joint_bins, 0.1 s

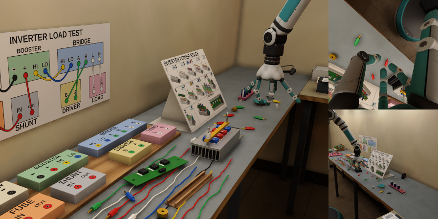R joints 32 32 116 0 33 -109, 455 -241 118, -1 1 -100, 22 98 0, 28, tips 0 -22 147, 112 -37 130, 13 18 147, -13 18 146, -113 -37 129. Torso joints 745. Base. Camera 168 1255 523, 43 -85 -30, -89 -46 5

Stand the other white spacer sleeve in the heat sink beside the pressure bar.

136 134 118 128 132 143 46 128 128 128 128 128 128 128 128 128 128 128 128 128 128 128 128 128 128 128
